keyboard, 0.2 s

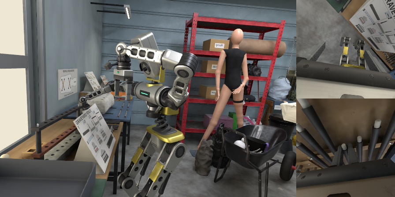R -458 510 1541, 34 94 1, -4 0 100, 15. L -113 143 858, 0 100 0, -55 0 84, 110. Base. Camera 541, 1 17 99, 100 -7 0

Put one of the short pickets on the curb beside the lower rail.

R> a7 r36 s7 k2 q1 j2 x15
